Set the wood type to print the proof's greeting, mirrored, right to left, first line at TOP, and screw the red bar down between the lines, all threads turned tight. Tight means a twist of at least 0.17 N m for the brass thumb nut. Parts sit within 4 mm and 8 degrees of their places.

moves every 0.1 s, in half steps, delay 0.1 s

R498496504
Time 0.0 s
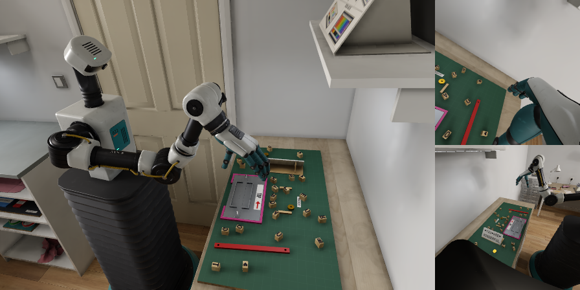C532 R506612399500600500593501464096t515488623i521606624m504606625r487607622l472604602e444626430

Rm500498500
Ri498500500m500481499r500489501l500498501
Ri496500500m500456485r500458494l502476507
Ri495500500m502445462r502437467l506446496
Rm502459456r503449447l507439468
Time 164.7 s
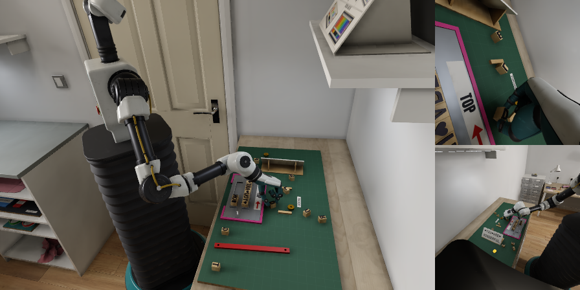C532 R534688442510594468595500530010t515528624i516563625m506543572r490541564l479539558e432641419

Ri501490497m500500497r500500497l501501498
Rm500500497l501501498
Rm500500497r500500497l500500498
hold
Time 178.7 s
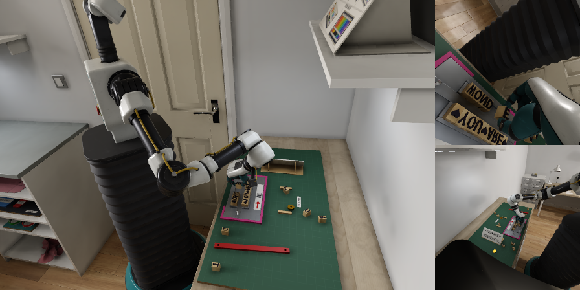C532 R502678461510594533404501526010t515530624i516565625m507545562r490542556l478542551e451625412

hold
hold
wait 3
R500498502t502510497r500501499
hold
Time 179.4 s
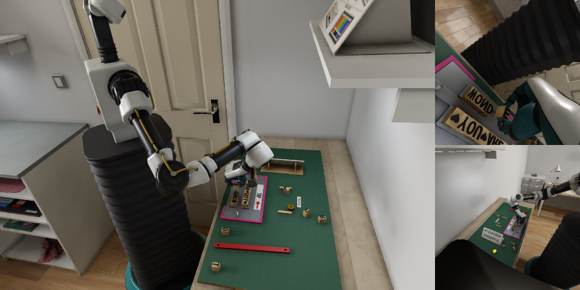C532 R501678461508594533403500524010t515530624i516565625m507545562r490542556l478542551e450625411

hold
R500498502
hold
hold
R502512502
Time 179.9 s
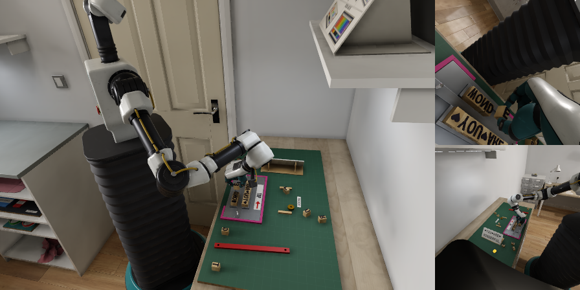C532 R501678461508594533403500524009t516531624i516565625m507545562r490543556l478542551e450625411

R502524502502500500500
R502532502
R500526502
R500518500
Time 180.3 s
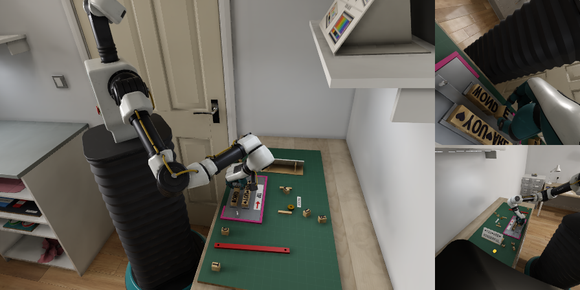C532 R501682461508594534403500524009t516531624i516565625m507545562r490543556l478542551e450628414

R498508500
R496502500
R492500502
R492502502
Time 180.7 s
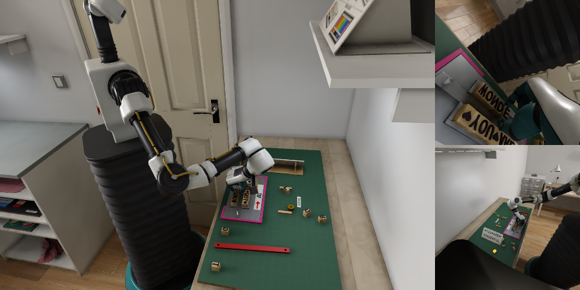C532 R501685461508594534403500524009t516531624i516565625m507545562r490543556l478542551e449630415

R496502500
R498502498
R498500498
hold
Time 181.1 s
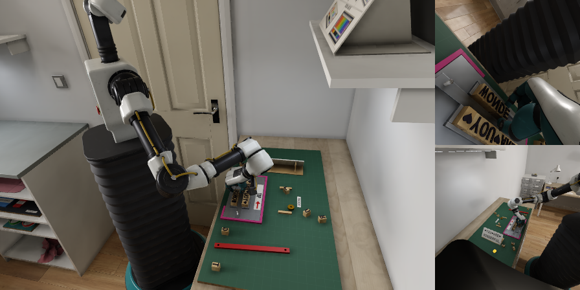C532 R501686461508594534403500524010t516530624i516565625m507545562r490543556l478542551e449630415

hold
Rt500505499i500496499
Rt501500500i501500500
Rt500498500i500502500
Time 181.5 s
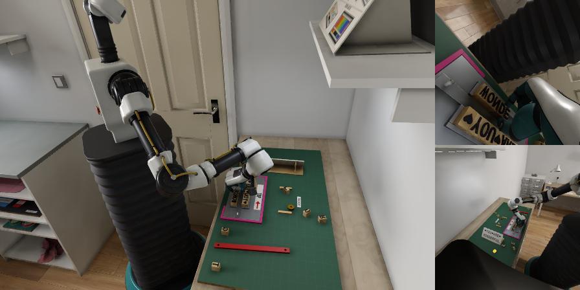C532 R501686460508594534403500524010t515530624i516565625m507545562r490543556l478542551e449630415

Rt500497500i500503500
Rt500498500
Ri500501500
R500492502t500498500m500499504r500499504l501498502
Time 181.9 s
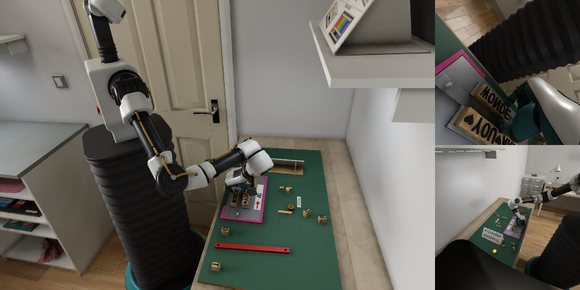C532 R500686460508594534403500524014t515527624i516568625m507545562r490543556l478542551e448630415

R500482504t500498500i500501500m500498507l501498503
R502472504t500498500m500499508r500498507l500498506
R502464502500502500500t500498500m499499507l500500504
R508468498502510500500m499500505r500500503l500500502
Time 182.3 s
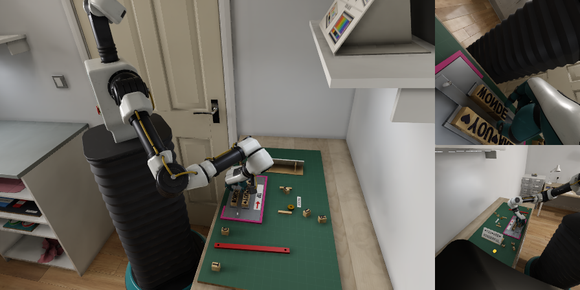C532 R501684460508594534403500524016t515525624i516568625m507543569r490541560l479540554e449629413

R515478491500520500500m500500502r500500502l501500502
R529490484500534500500m500500502r500500502l500500502
R541494477500550500500
R556496470500568500500r500500502l500500501
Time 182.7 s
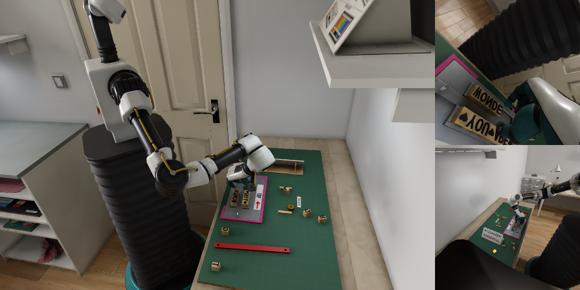C532 R504680459512594533406500535017t515524624i516569625m506543573r490541564l479539558e450623409

R568496464500582500500
R580496457500592498500
R585496455500600498500l501500501
R589496454500602498500
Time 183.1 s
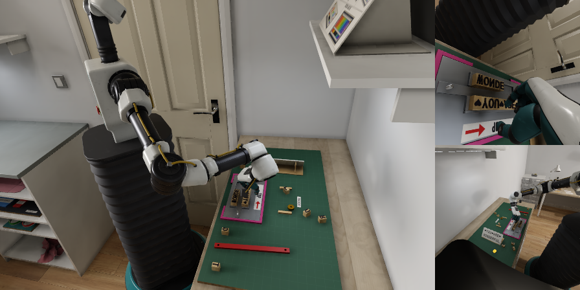C532 R517680452526594522436500576017t515524624i516569625m506543574r490541566l478539559e451611401

R591496456500604498500
R589496456500602498500
R584498461502596498500
R582498463502592498500
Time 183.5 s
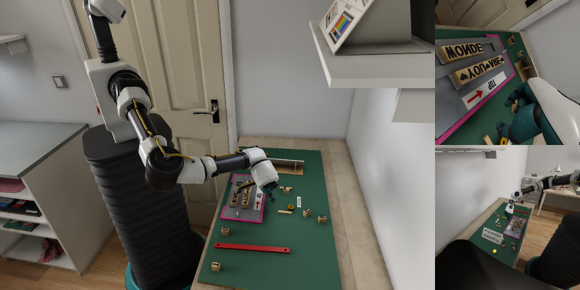C532 R535680442534594501498500600017t515524624i516569625m506543574r490541566l479539560e450605397

R580498465500590498500
R582496465500590498500
R584496463498592498500
R590496458498596498500
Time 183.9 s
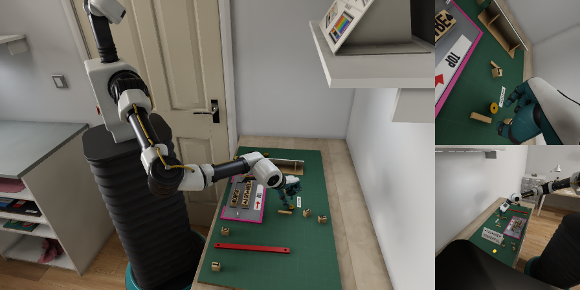C532 R550680433528594482554500584017t515524624i516569625m506543574r490541566l479539560e449617404

R588498461498594500500
R582498463498588500500
R568498470498574500500
R555496477498562498500
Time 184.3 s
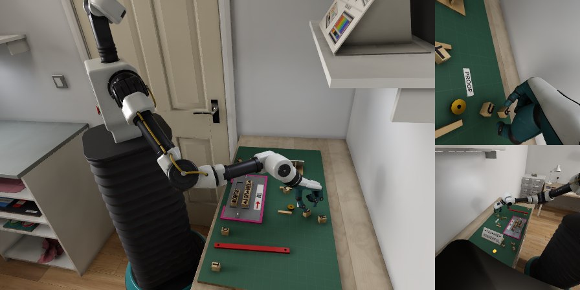C532 R566680424513594470592500538017t515524624i516569625m506543574r490541566l479539560e458631424

R537496484498544498500
R523496491498530500500
R510496495498516500500
hold
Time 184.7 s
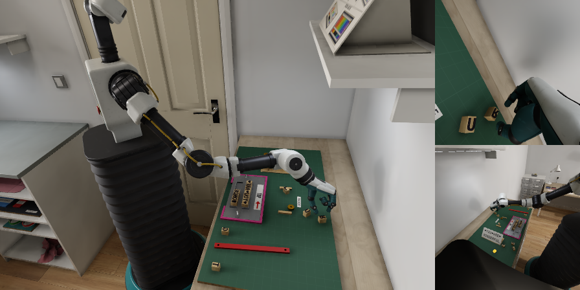C532 R575680420502594467600500507017t515524624i516569625m506543574r490541566l479539560e469631438

R498496502
hold
hold
R496496502
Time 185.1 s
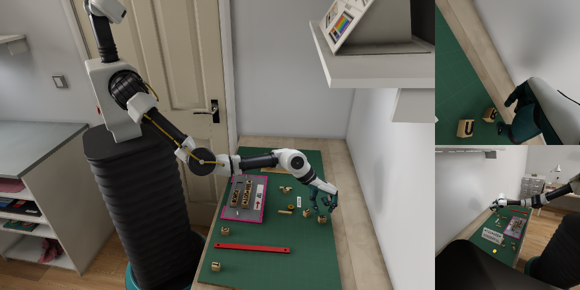C532 R575680420501594466600500504017t515524624i516569625m506543574r490541566l479539560e471630440

hold
R496498502
R496506502498498500500
R494514502498496500500
R492522502498494500500
R492524500
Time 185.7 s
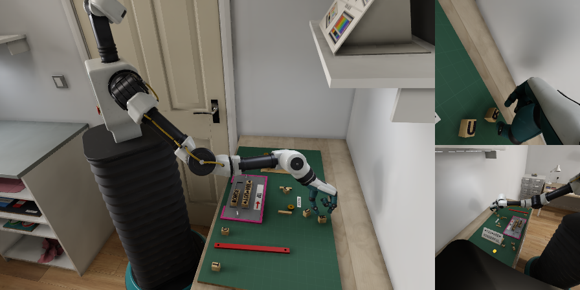C532 R575681420502594466600500505017t515524624i516569625m506543574r490541566l479539560e470631441

R494526500500496500500
R496522502
R498514502
hold
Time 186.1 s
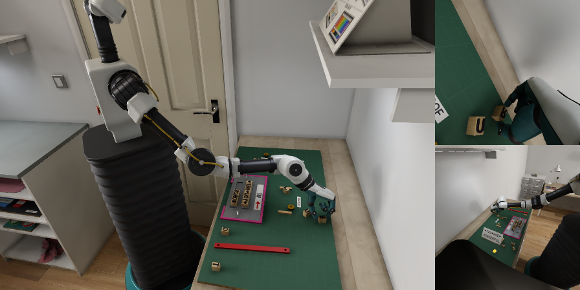C532 R575687420502594466600500508017t515524624i516569625m506543574r490541566l479539560e470632442

hold
R496494502
hold
Rt500501500
Rt500504500i499497500
hold
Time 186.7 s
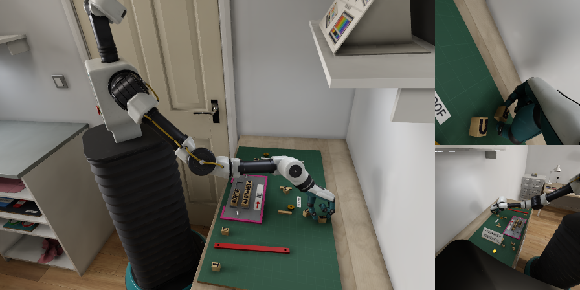C532 R575688420503594466600500508017t515524624i516569625m506543574r490541566l479539560e470632442

Rt500504500
Rt500503500i500497500
Rt500503500i500497500
Ri500496500
Rt500501500i500498500
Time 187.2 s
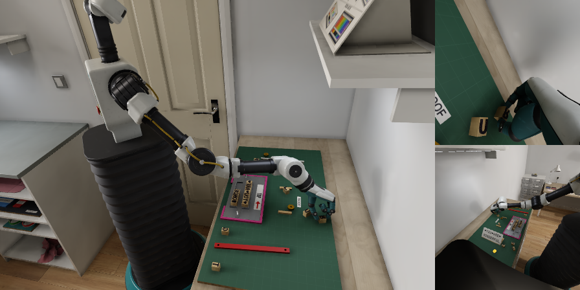C532 R575688420502594466600500508010t515529624i515566625m506543574r490541566l479539560e470632442

Rt500506499i501494499m500501498r500500498l500500498
Rt501510497i502490497m500500497r500500497
Rm500500497l501500497
Rt501511497i502489497m500500497r500500497
Rm500500497r500500497l501500498
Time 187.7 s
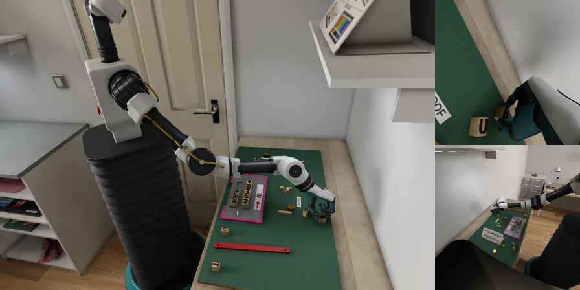C532 R575688420502594466600500508009t515530624i516564625m506543571r490541564l479539558e470632442

Ri501490497m500500497l500500498
Rm500500497r500500497l500500498
hold
Rt501511497m500500497r500501497l500501498
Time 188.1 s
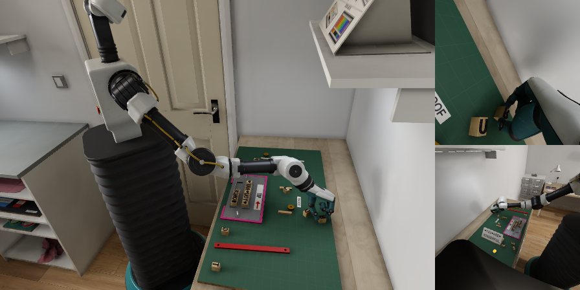C532 R575688420502594466600500508009t515530624i516564625m506543568r490540561l479540555e470632442

R498486500
R498474500m500500497r500501497l500501498
R496458500
R492452504500498500500
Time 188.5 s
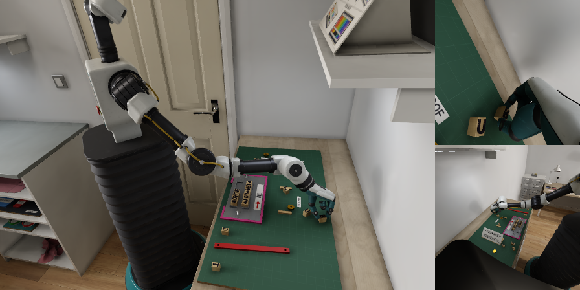C532 R575686420502594466600500508009t515530624i515564625m506543565r490541558l479541553e470632441

R486458507500488500500m500501499r499501499l500501499
R477470513500478500500
R461486520500462500500
R448492529500448500500
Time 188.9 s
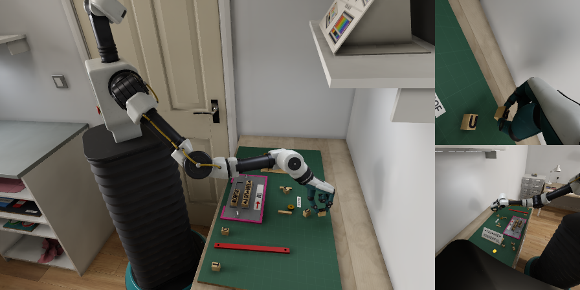C532 R573679421505594466599500515009t515530624i515564625m506544563r490542556l478542551e467632436

R432496536500430500500
R419496545500414500500
R411496550502406500500
R409496552502404502500
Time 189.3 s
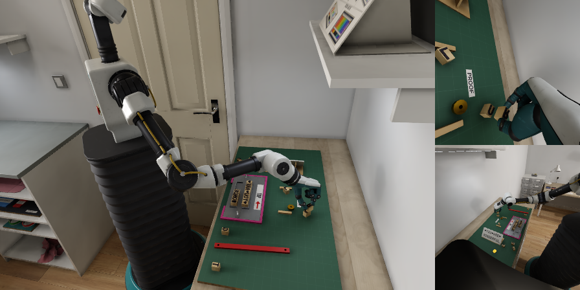C532 R562679428519593470584500554009t515530624i515564625m506544563r489542556l478542551e454630418

R413496551502406502500
R417496551500408502500
R417496549502408502500
R415496549502402502500
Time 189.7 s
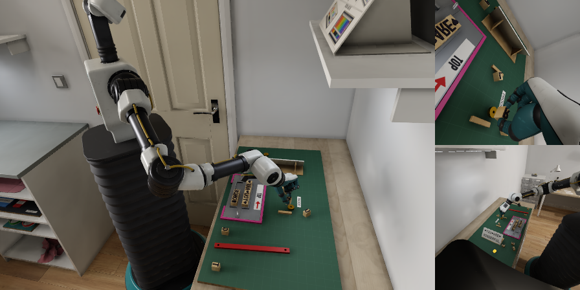C532 R546679438532594486537501593009t515530624i515564625m506544563r489542556l478542551e449613401

R411496552502398502500
R411494554502396502500
R409494556500394502500
R413494555500396500500
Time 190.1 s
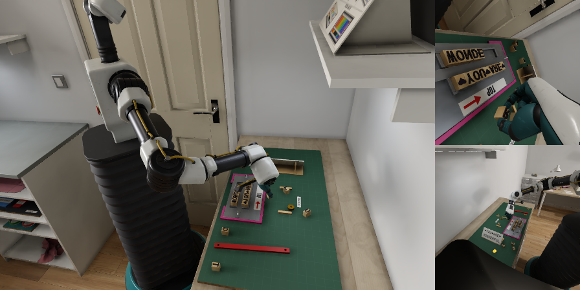C532 R529679448533594509472501596009t515530624i515564625m506544563r489542556l478542551e451607399

R413496555500398502500
R421496551500406502500
R433496544500416502500
R446498537500430502500
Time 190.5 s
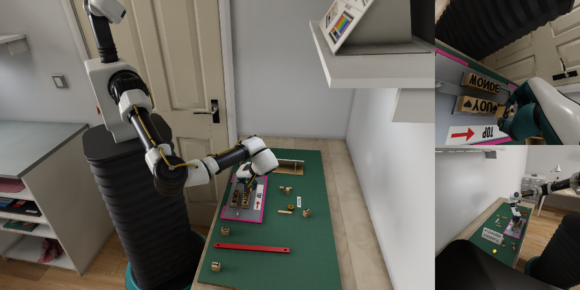C532 R512678459521594528419500559009t515530624i515564625m506544563r489542556l478542551e451619406

R458498529500448502500
R471498522498464500500
R483496513498478500500
hold
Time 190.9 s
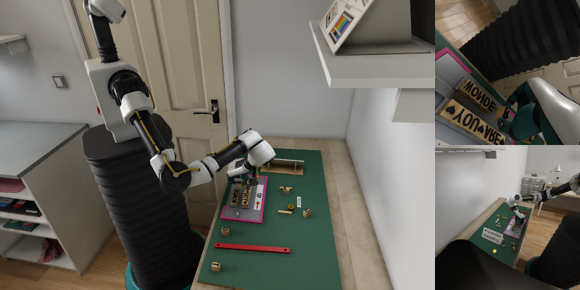C532 R503678464509594533403500524009t515530624i515564625m506544563r489542556l478542551e451629415

R496498502
hold
Rt502511497m500501500r500501499
hold
hold
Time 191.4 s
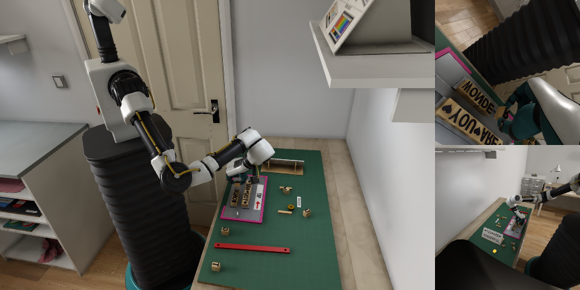C532 R502678465507594533402500520009t515530624i515564625m506545563r489542556l478542551e451630417

R500510500
R500524498
R500530498
R498526500
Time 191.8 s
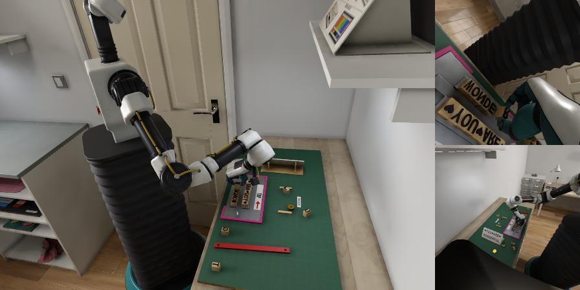C532 R502681465507594533402500520010t516530624i515564625m506545563r490543556l478542551e451631418

R498518502
R498508502
R496502500
R492500502
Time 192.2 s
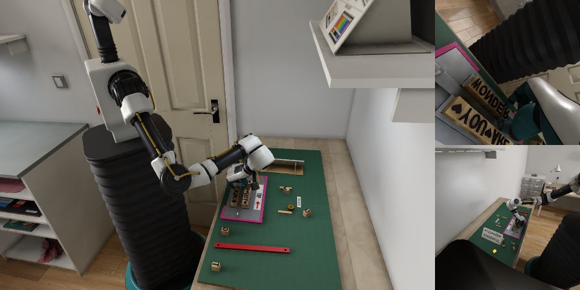C532 R502685464507594533402500520010t516530624i515564625m506545563r490543556l478542551e450634420

R492502500
R494502500
R496502498
hold
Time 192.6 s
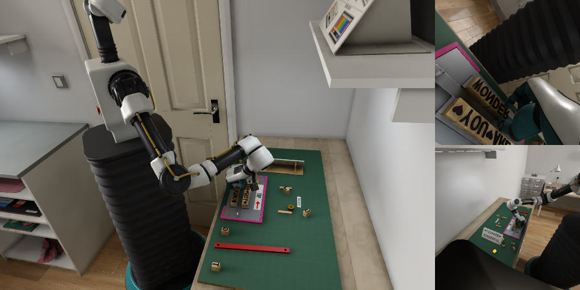C532 R501686464507594533402500520010t516530624i516564625m506545563r490543556l478542551e449634419

hold
hold
R498496502500500500500
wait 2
R498498500
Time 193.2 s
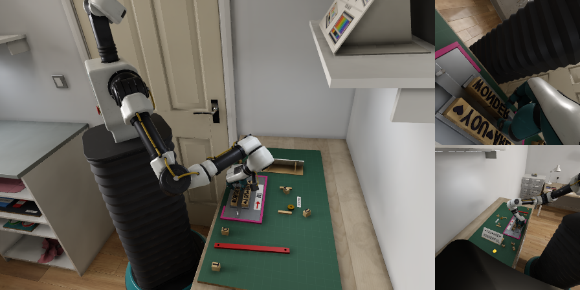C532 R501686464507594533402500520010t516530624i515564625m506545563r490543556l478542551e449634419

Rt501507498i501495499
Rt500501500i500499500
Rt500498500i500502500
Rt500497500i500503500
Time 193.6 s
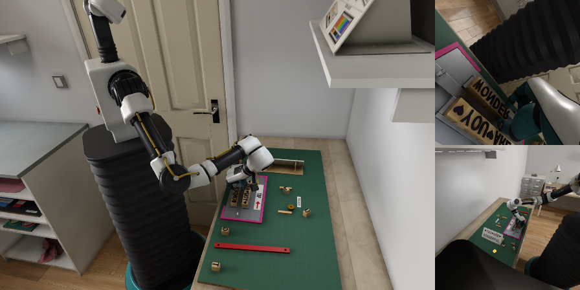C532 R501686464507594533402500520011t516529624i515565625m506545563r490543556l478542551e449634419

R498498502
hold
Rt500498500m500499503r500498502l500499502
Ri500501500m500498507r500499504l501498503
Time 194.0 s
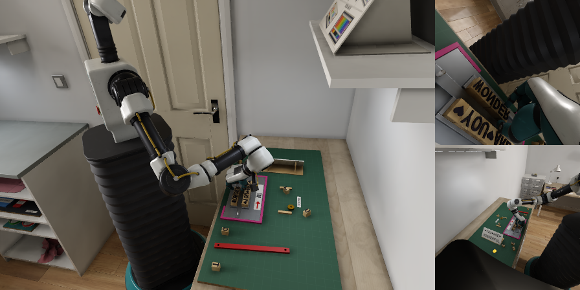C532 R501686464507594533402500520015t516526624i515567625m506545563r490543556l478542551e449634419

R500494502i500502500m500498507r501497505l501498506
R500486504t500499500m500499507r500499506l500500504
R500476506m500500505r500500504l500500503
R503466512500506500500m500500502r500501503l500500502
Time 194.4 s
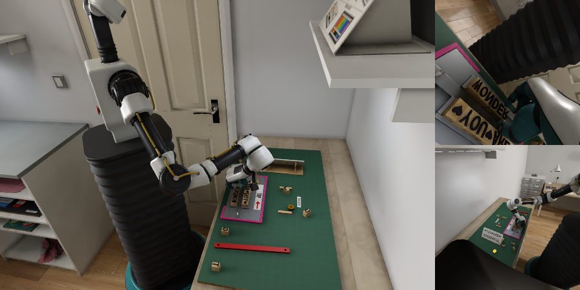C532 R501685464507594533402500520016t515525624i516569625m506543571r490540562l478540557e450633419

R512466531500520500500m500501502r500500502
R530474570500548500500r500500502
R547486609502574500500l501500501
R558492635502592500500r500500501
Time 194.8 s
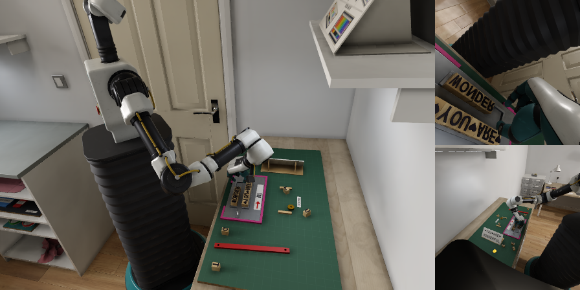C532 R505680472513594531408500539017t515525624i516570625m507544574r490541565l478540558e451632419

R556496635502592500500
R547496613502578500500l500499501
R533496582502556498500
R519496543500530498500
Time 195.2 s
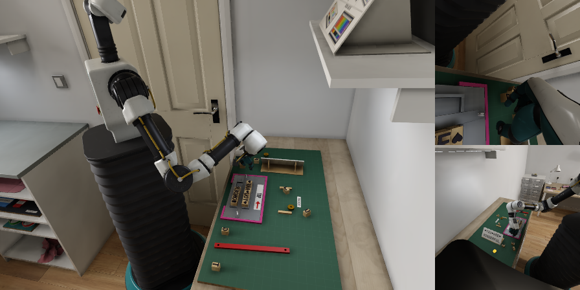C532 R516679495527594520442499582017t515525624i516570625m507544574r490540566l479539559e449643434

hold
hold
hold
hold
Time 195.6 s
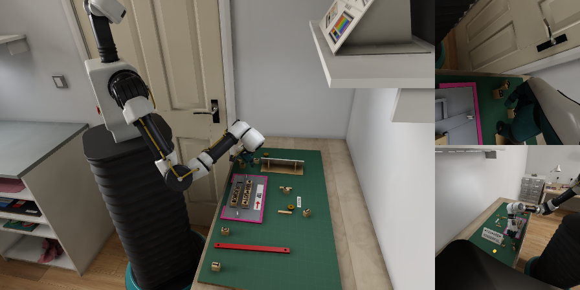C532 R518679498529594517449500586017t515525624i516570625m507544574r490540566l479539560e447646440

hold
B500503500
B500513500
B501529500
B502542500
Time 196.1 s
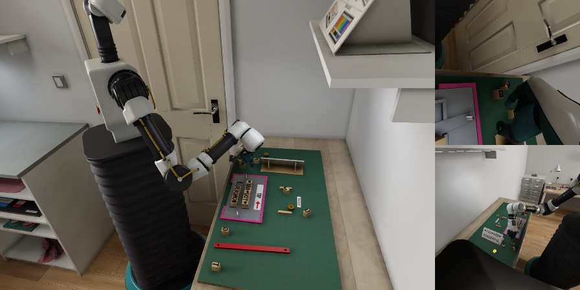C532 R517679499529594518449499586017t515525624i516570625m507544574r490540566l479539560e446646442

B502548500
B501544500
B501533500
B500516500
